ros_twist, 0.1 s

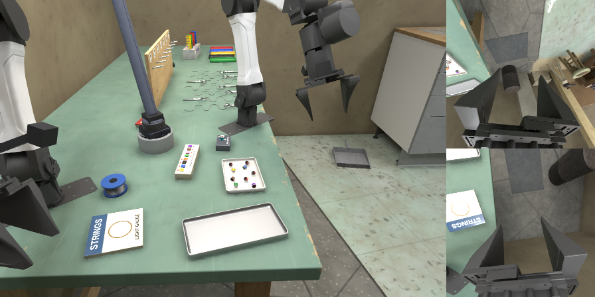R 341 -326 955, 45 17 -88, 83 -45 34, 75. L 345 294 956, 45 -4 -89, 67 68 30, 75. Camera 685 -298 1241, -67 53 -52, 63 78 -1

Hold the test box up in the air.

right_twist: {linear: {x: 0.000, y: 0.000, z: 0.000}, angular: {x: 0.00, y: 0.00, z: 0.00}}
right_gripper: {position: 0.069}
left_twist: {linear: {x: 0.000, y: 0.000, z: 0.000}, angular: {x: 0.00, y: 0.00, z: 0.00}}
left_gripper: {position: 0.062}
